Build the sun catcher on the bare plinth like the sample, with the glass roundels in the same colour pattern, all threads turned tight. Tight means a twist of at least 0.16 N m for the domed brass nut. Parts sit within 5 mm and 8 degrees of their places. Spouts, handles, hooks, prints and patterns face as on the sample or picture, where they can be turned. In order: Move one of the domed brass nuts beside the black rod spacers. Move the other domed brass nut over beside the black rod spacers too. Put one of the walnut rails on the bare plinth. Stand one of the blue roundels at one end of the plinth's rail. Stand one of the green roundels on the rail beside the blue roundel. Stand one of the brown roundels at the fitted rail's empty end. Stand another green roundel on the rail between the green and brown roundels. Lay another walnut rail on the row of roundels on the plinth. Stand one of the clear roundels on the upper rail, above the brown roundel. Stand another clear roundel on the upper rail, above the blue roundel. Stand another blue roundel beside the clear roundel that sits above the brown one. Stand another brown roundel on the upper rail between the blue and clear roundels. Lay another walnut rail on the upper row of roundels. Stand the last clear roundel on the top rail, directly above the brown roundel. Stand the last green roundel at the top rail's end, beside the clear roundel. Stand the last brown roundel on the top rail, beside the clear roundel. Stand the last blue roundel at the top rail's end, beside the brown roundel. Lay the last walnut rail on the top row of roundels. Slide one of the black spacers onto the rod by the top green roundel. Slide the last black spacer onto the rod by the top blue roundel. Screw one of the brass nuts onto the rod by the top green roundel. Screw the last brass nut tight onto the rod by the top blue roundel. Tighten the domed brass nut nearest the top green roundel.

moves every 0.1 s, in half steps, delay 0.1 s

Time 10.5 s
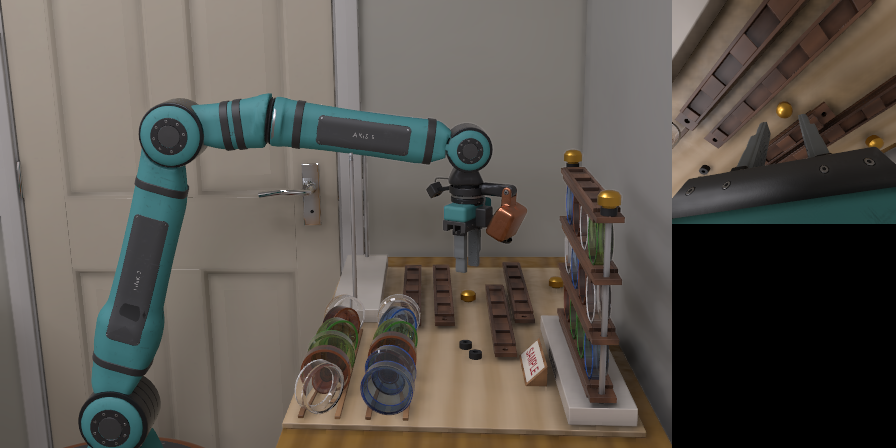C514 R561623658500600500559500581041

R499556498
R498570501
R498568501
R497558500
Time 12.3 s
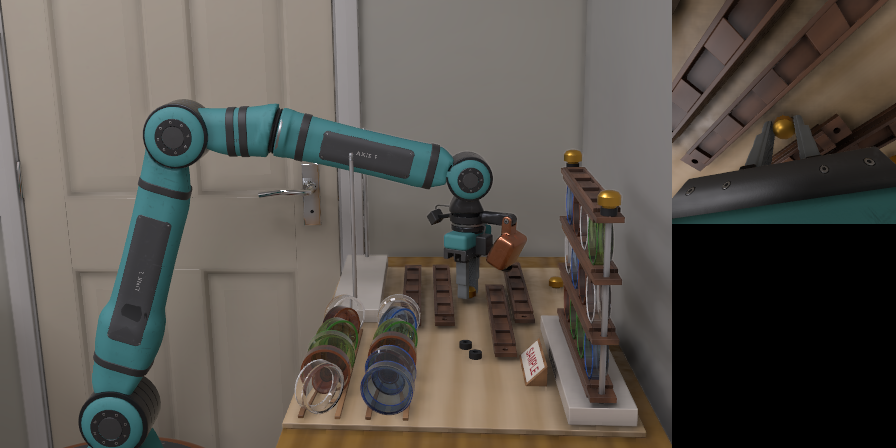C514 R560634658500600500559500581028

R464372410
R458372387
R454380373
R453400361
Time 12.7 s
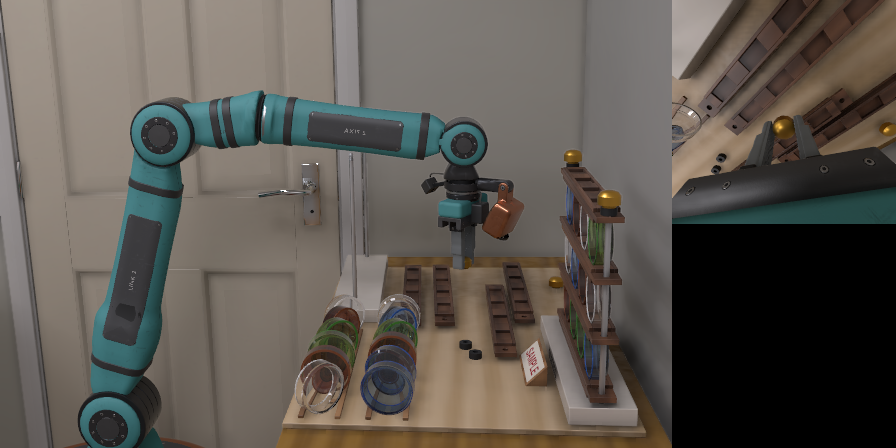C514 R555614643500600500559500581028

R450426351
R450472343
R453522344
R459570352
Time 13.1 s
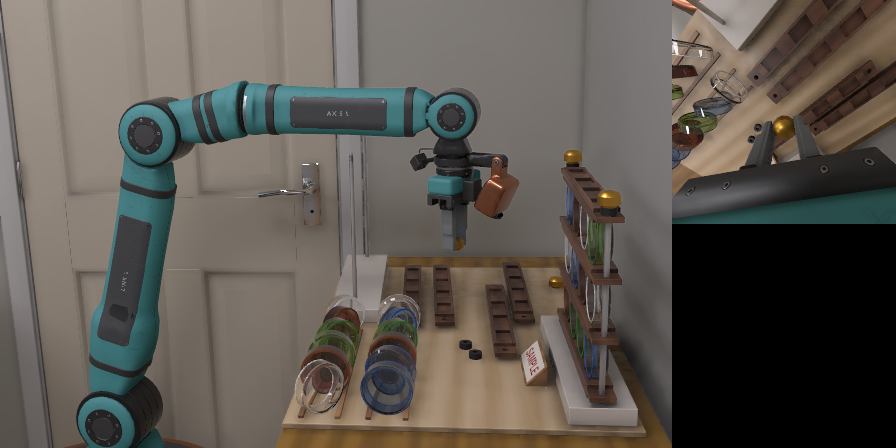C514 R548603619500600501559499581028

R463604364
R467620380
R472628397
R479614421
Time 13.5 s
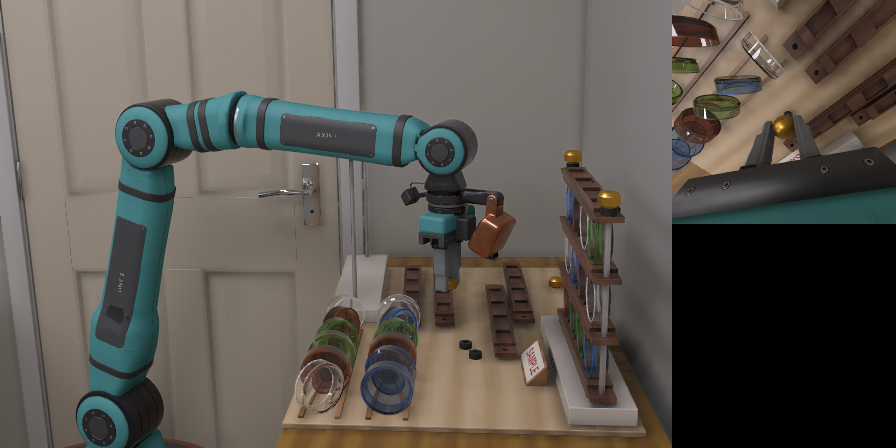C514 R542619597500600501559500581028

R486592451
R492558476
R497528492
hold
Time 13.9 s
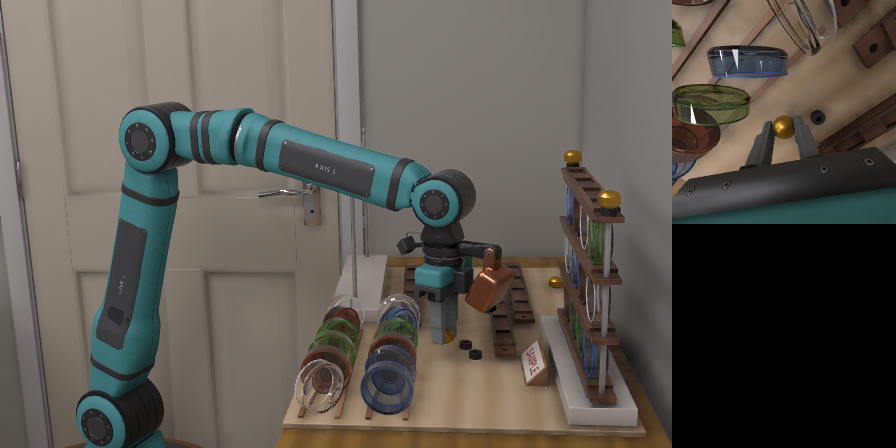C514 R540634589500600500559500581028

hold
R498498501
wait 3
R500496503
hold
hold
R500504503
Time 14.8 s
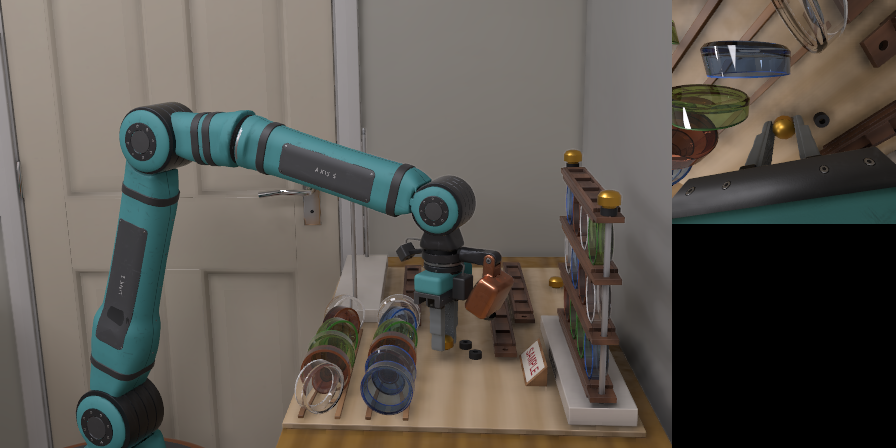C514 R540635589500600500559500581028

R500512503
R500518503
R497518502
R497512502
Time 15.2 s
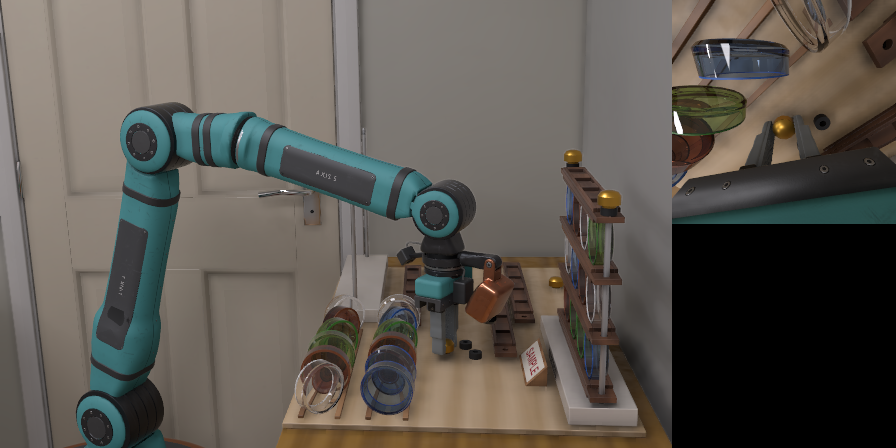C514 R540637589500600500559500581028

hold
hold
hold
R498498501500500500514
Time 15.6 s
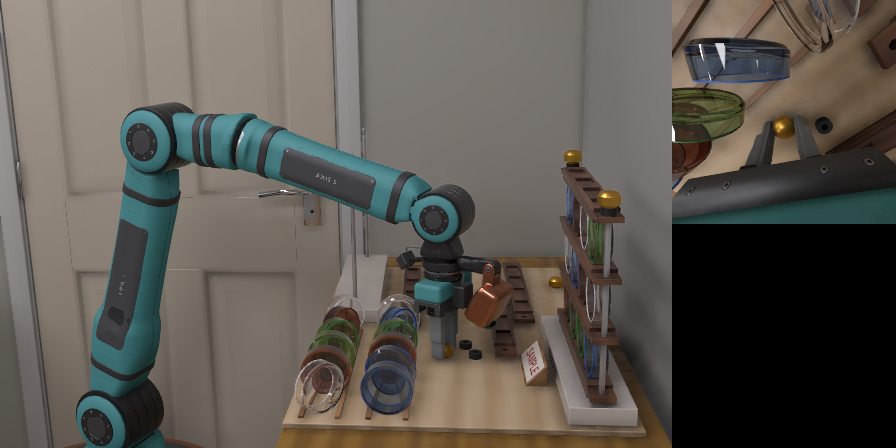C514 R540638589500600500559500581028

hold
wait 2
R498496501
R500482500
R502460503499502498500
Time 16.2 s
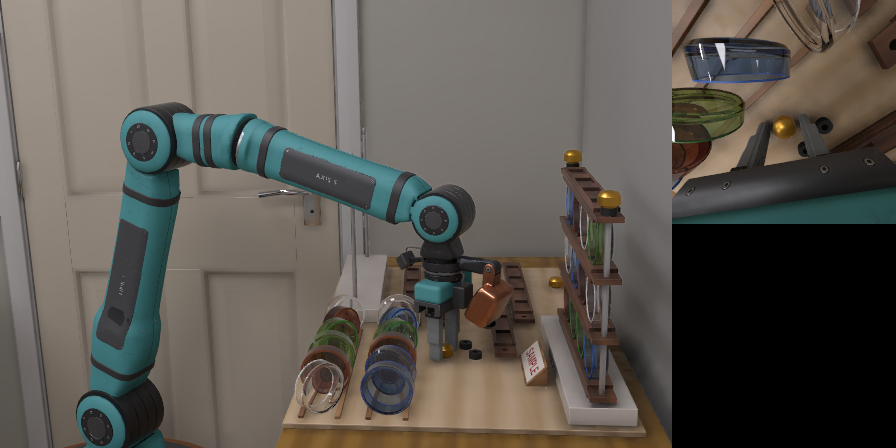C514 R540638589500600500559500581042

R508424514499504498500
R517392530500508500500
R535370554500516500500
R551366577500526500500
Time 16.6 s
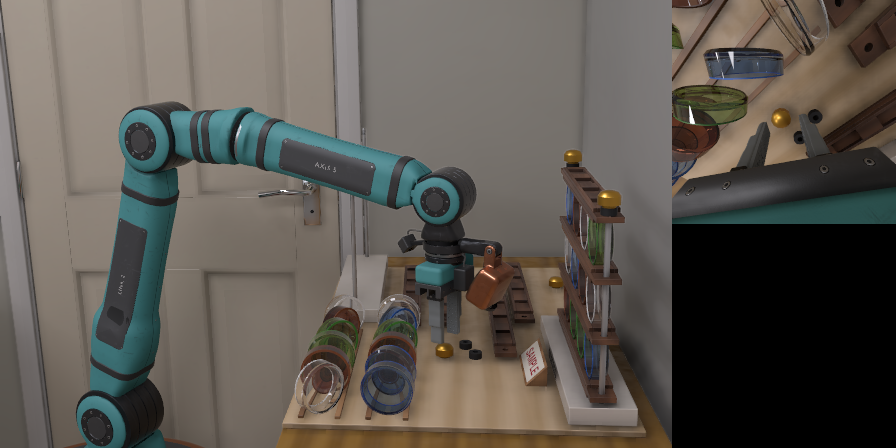C514 R542626592500600500561500579042

R565376601500534500500
R572392620500540500500
R573418638500544500500
R574444649501548499500
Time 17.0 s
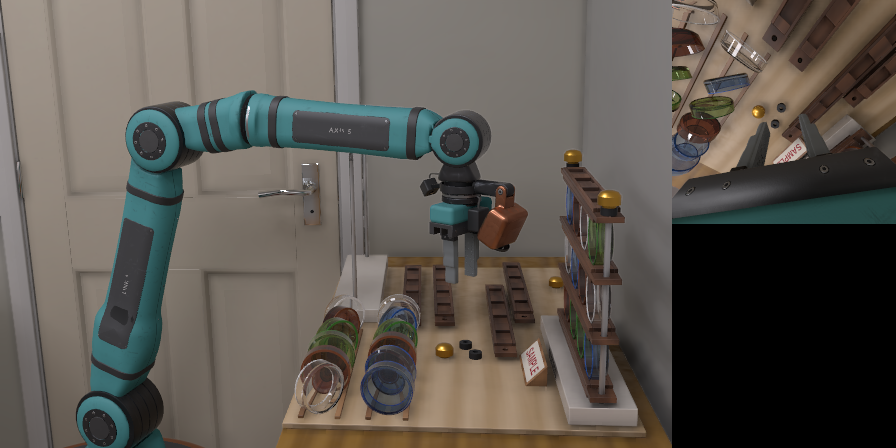C514 R552607607500600499575500566042

R580476654501548498500
R588502652503544500500
R598524645502538501500
R608536637502532501500
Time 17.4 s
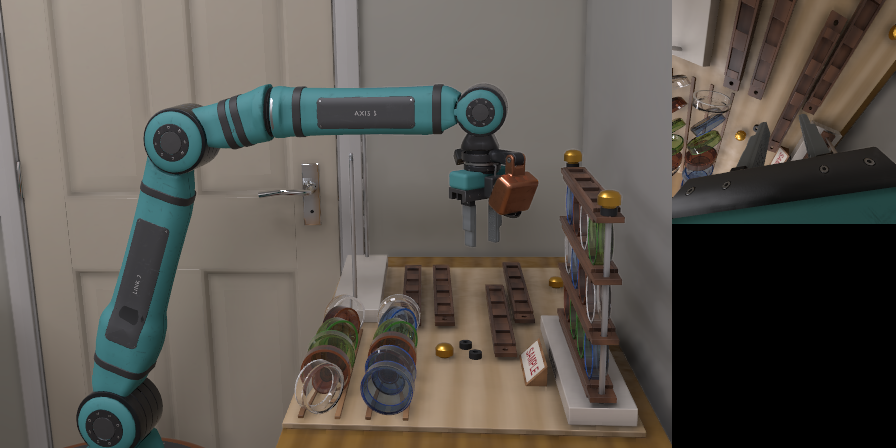C514 R566603632500600499589500545042

R615538631500530500500
R619540627501526498500
R621544623501524498500
R620546618503522499500
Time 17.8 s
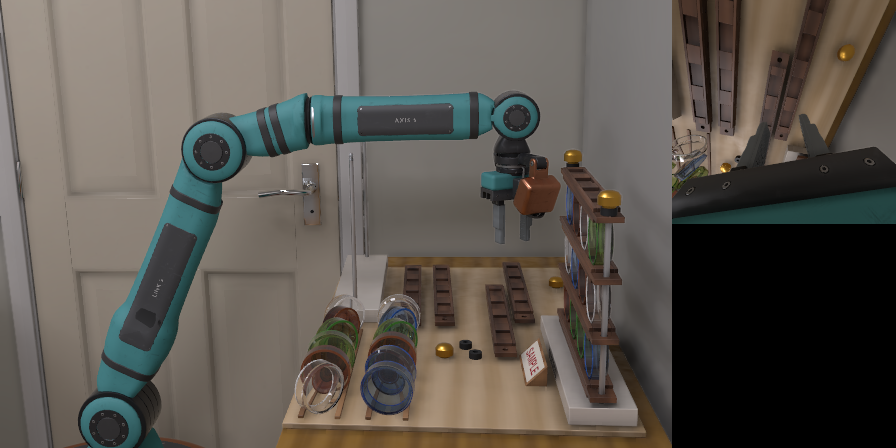C514 R585609653500600499596500529042

R614552610502522499500
R603554598502518499500
R574550572500514498500
R546542545
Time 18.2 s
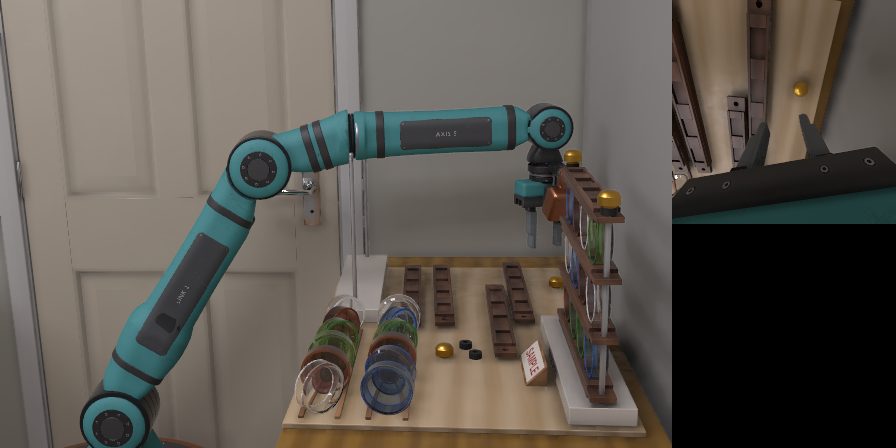C514 R604618671500600500598500518042

R521526520
hold
R500502502
hold
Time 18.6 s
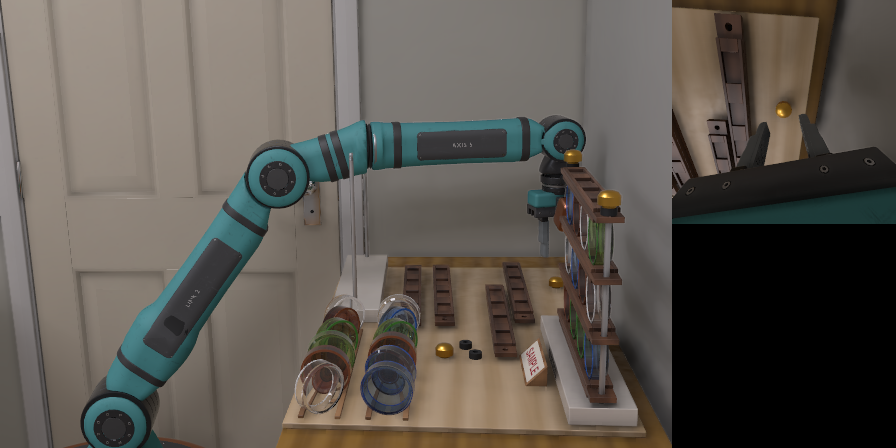C514 R608623675500600499599500515042

hold
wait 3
R497496495
hold
hold
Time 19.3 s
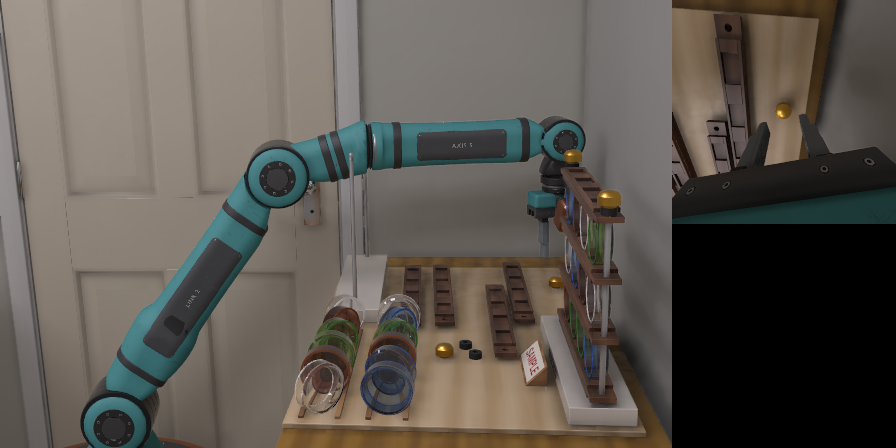C514 R608623675501600500599500515042

hold
hold
R498512500
R496530499
R496556497
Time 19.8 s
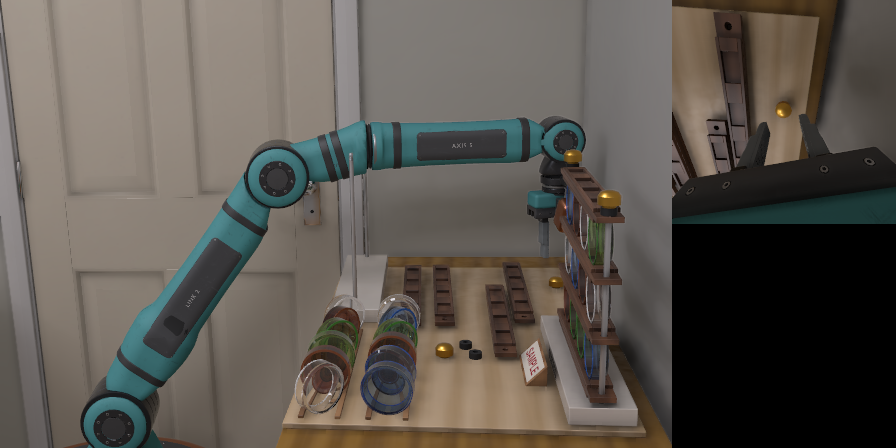C514 R608624675501600500599500515042

R496570497
R498568498
R498556500
R498534500
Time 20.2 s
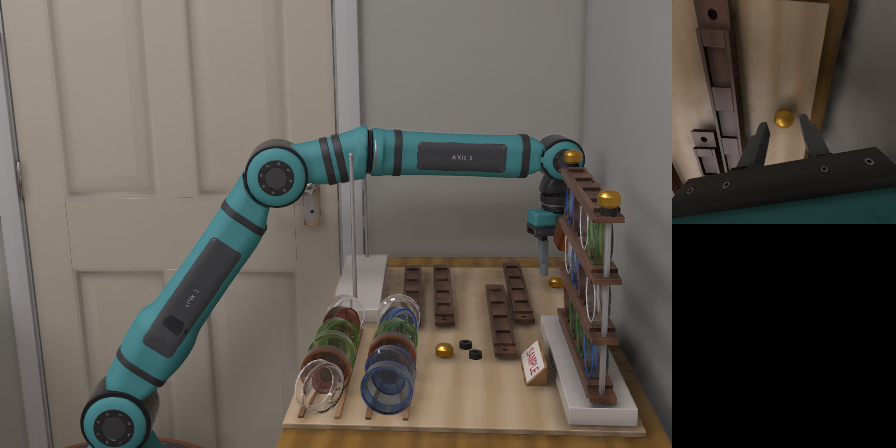C514 R608635675500600500599500515042

hold
hold
hold
hold
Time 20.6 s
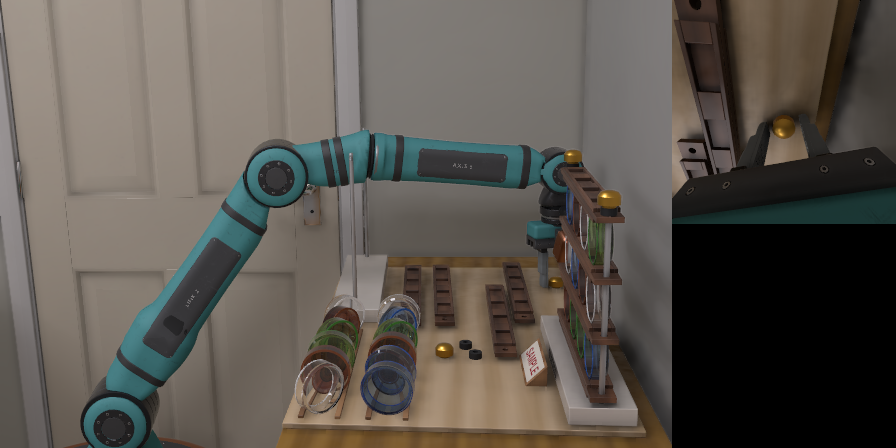C514 R608638675501600500599500515042

R498498500500500500460
R498498500500500500460
R498498500500500500461
hold
R496488497
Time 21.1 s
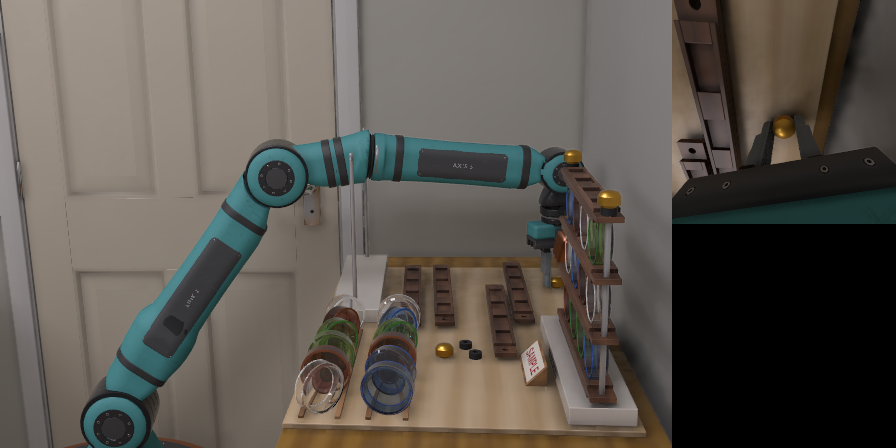C514 R608638675500600500599500515029

R496474497
R482450485
R459426467
R428410442
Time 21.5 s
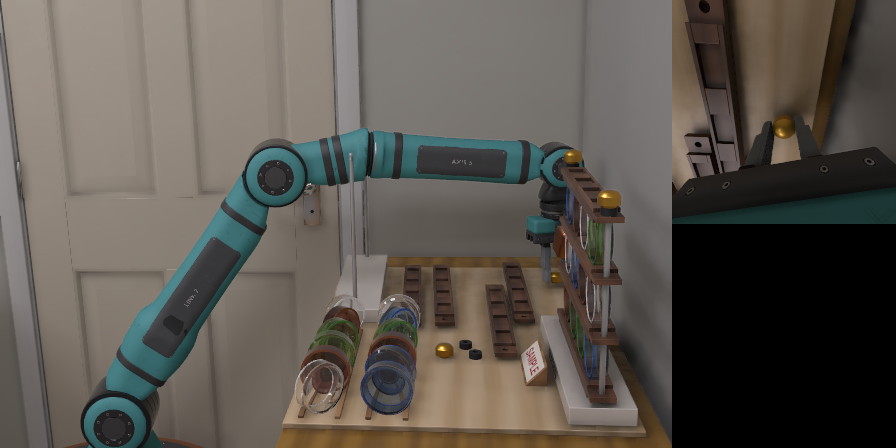C514 R606633673500600500599500515029

R403404420
R389408404
R382414397500500502500
R381420391
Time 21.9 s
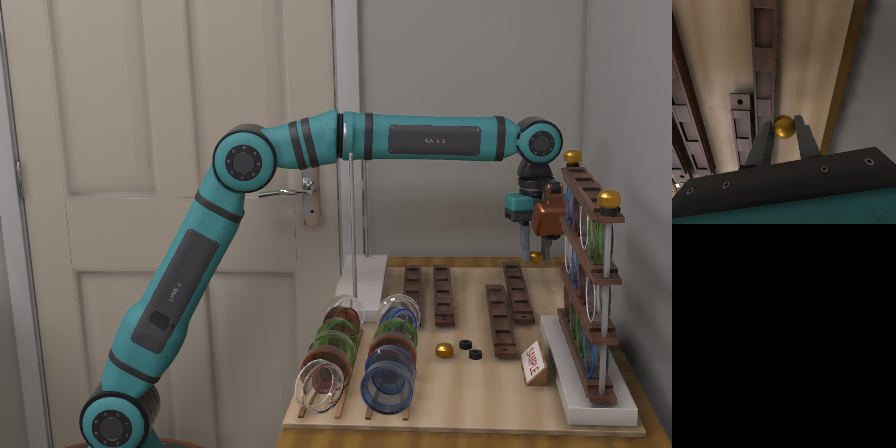C514 R590618659501600500599499515029

R382424387
R385430381
R386436375
R393448366
